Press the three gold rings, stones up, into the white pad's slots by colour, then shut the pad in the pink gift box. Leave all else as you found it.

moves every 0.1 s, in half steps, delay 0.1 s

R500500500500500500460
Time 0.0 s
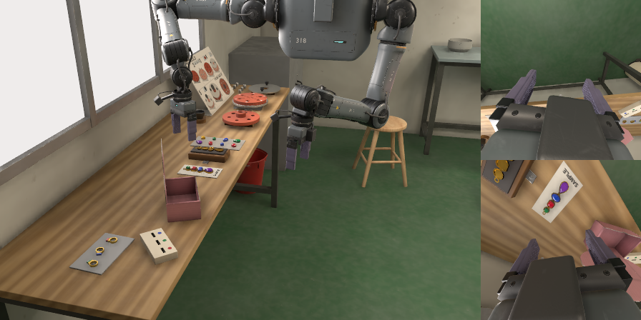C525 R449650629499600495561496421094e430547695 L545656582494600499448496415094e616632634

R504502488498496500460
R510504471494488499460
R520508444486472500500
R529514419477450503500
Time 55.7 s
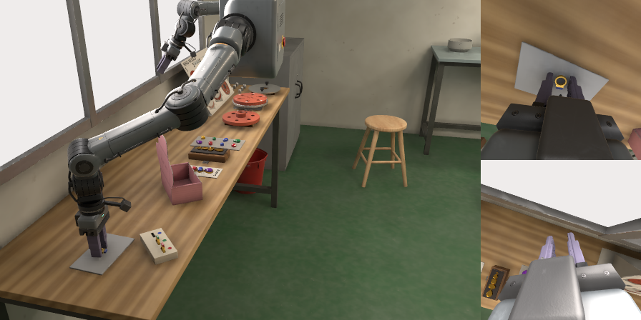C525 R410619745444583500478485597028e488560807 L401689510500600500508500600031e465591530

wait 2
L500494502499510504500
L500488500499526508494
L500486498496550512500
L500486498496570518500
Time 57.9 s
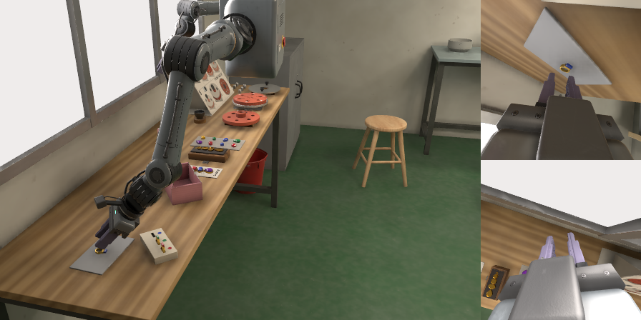C525 R410619745444583500478486597028e488560807 L402680510431572505510517402025e469559523

L504506501468534516500
L502508500481518510500
L498506500
L498504500
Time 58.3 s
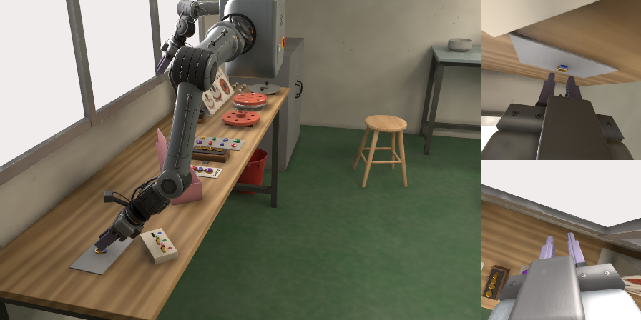C525 R410619745444583500478485597028e488560807 L403682510426567505492500400025e473564522

L498502500500500500500
hold
L500500500
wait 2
L500506500
L500510500500502500500
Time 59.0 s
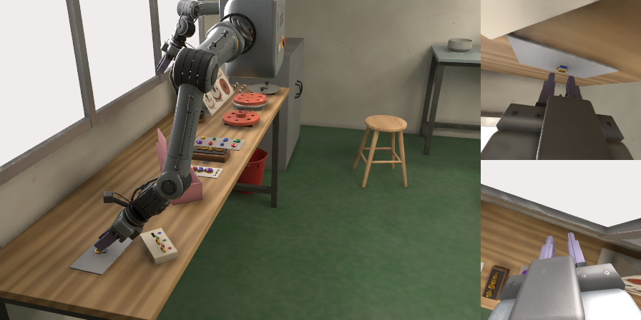C525 R410619745444583500478485597028e488560807 L402682510426567505492500400025e474565522

L500514500
L500516498
L500514498502500500500
L500510500
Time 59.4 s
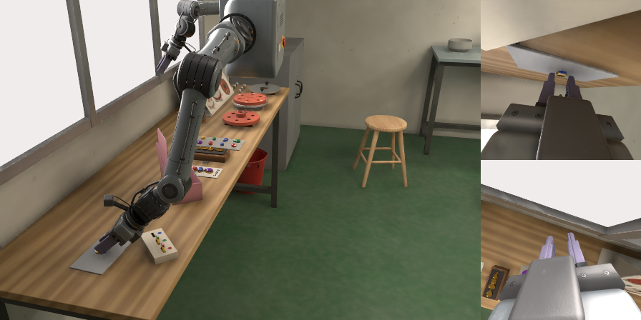C525 R410619745444583500478485597028e488560807 L402686510426567506491500400025e477569521

hold
hold
L502502502500500500475
hold
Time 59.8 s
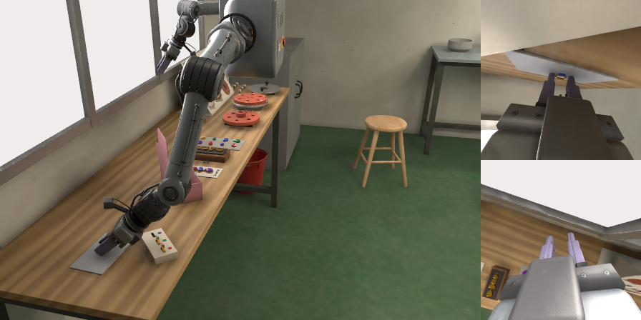C525 R410619745444583500478485597028e488560807 L402686510426567507491500400025e477570521

L502502500
hold
hold
hold
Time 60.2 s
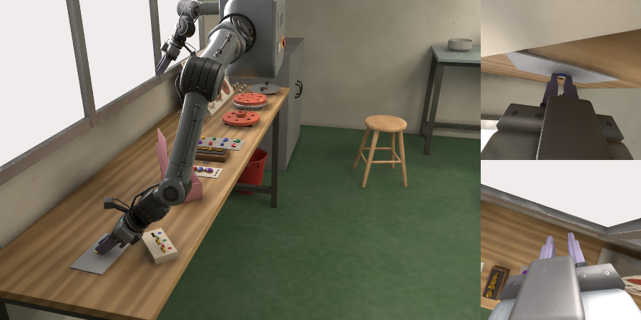C525 R410619745444583500478486597028e488560807 L402686510426566507491500400015e477570521

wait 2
L502488500506494499500
L502474500515484496500
L500462500529466494500
L504460503545448494500
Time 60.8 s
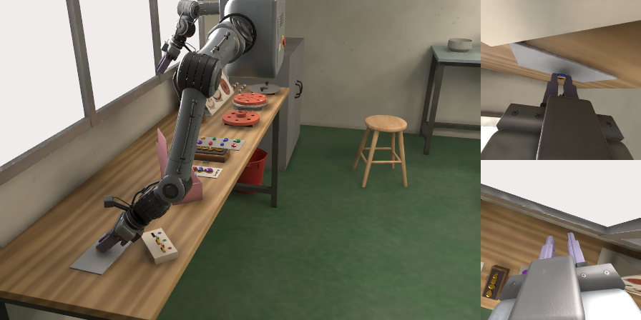C525 R410619745444583500478485597028e488560807 L403682510426568505501509400015e472563522

L511464508555436495500
L519472509559430496500e466450514
L525478509561428496500
L529484512561426498500
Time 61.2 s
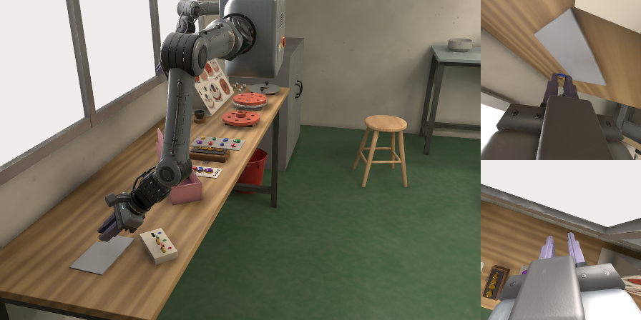C525 R410619745444583500478485597028e488560807 L406675511428570498547546424015e464552525

L531486512559426500500
L533490512558426502500
L532492514558426504500
L534496515558426506500
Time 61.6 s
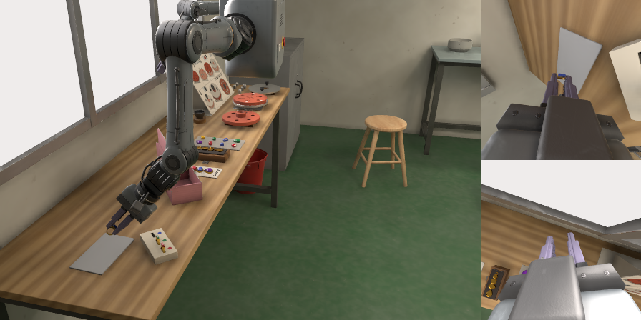C525 R410619745444583500478486597028e488560807 L413672514431572490573567487015e465547525

L535496513557424508500
L534496515555424509500
L532498514555424511500e502492500
L534498515555424513500
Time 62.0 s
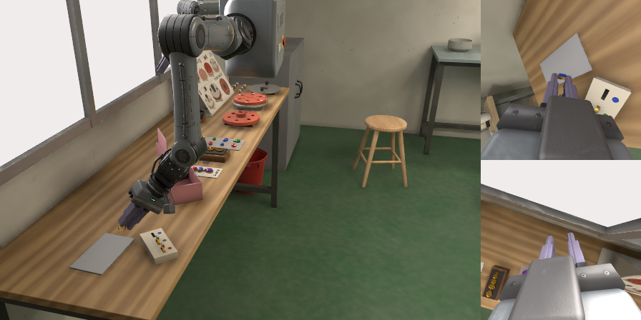C525 R410619745444583500478486597028e488560807 L420671517435574482555562555015e466544525

L534498515552424515500
L535498513552424517500
L537500513552424521500
L536500515550424521500
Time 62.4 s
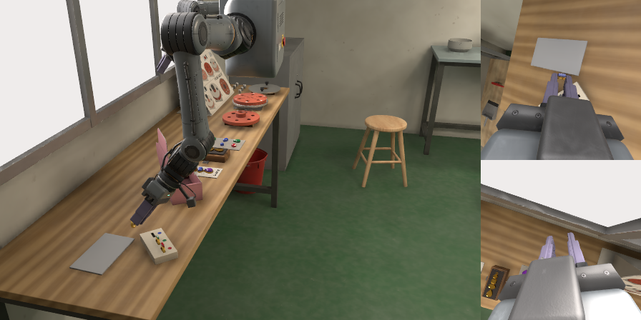C525 R410619745444583500478485597028e488559807 L428671520438574475504535594015e468544525

L540506517544432520500
L540510517534444517500
L534514515521466511500
L521516507509484505500
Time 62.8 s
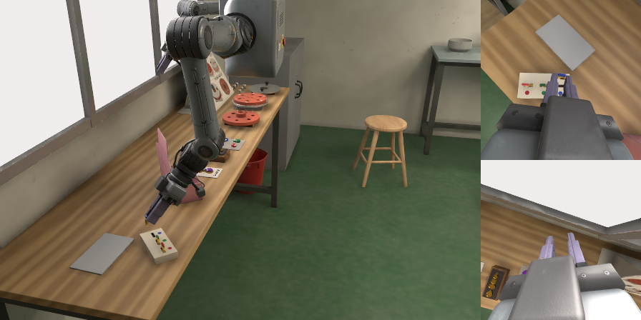C525 R410619745444583500478486597028e488559807 L437672524441575468456504590015e471548523

L510514503
L502508500
hold
hold
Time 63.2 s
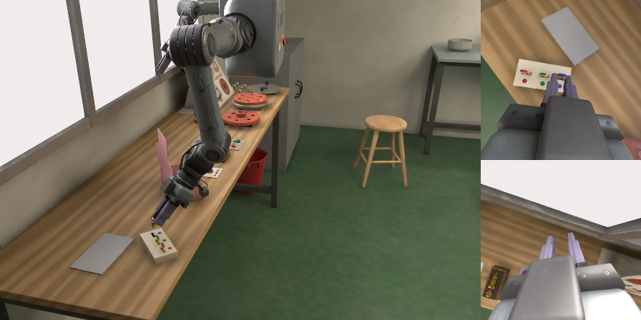C525 R410619745444583500478485597028e488559807 L439675524442575468453501588015e472550523

hold
L498504502502500502500
L498510502
L498516502500500502500
L497520504500500502500
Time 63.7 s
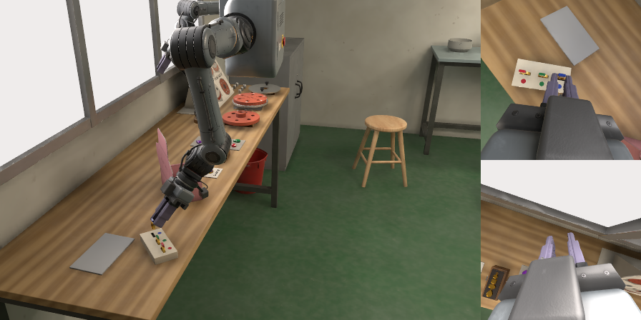C525 R410619745444583500478485597028e488559807 L439676524441574468453500588015e473553522

L497520504500500502500
L498518500
L500516500
L500512500
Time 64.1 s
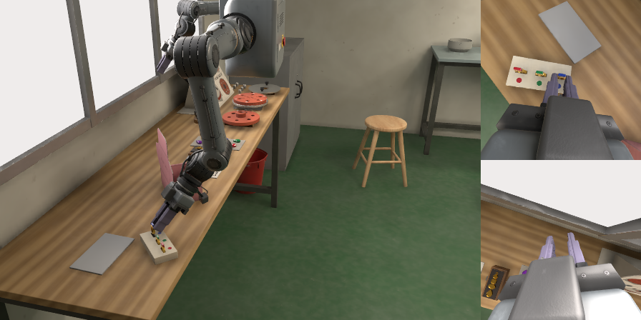C525 R410619745444583500478485597028e488559807 L438680525440573468453500588015e475558521

L500510500
L500506500
L500502500
L500502500
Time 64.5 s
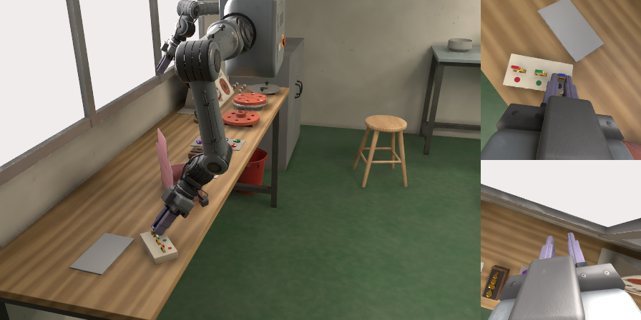C525 R410619745444583500478486597028e488559807 L438682525440573468453500588015e475559521

hold
hold
L500502500500500500510
L500502500500500500509
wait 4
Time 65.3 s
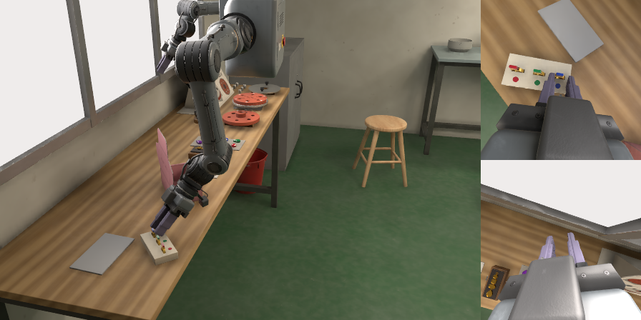C525 R410619745444583500478486597028e488559807 L438682525440573468453500588024e475559521

L500496500
L500488500
L498478500505500495476
L498472500510500483500
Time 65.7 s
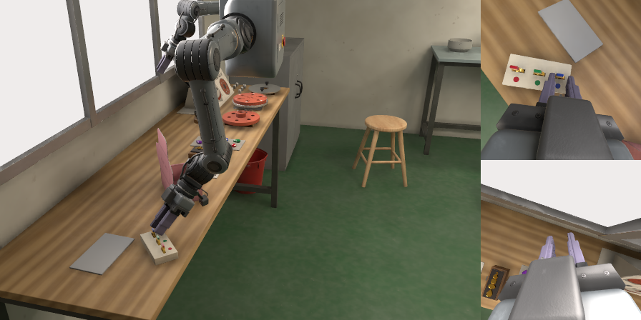C525 R410619745444583500478485597028e488559807 L438680525440574468453500588017e474555522

L494474497516500468500e456398526
L494486499524502455500e455396534
L496494497530502445500e465420534
L497498494530500441500
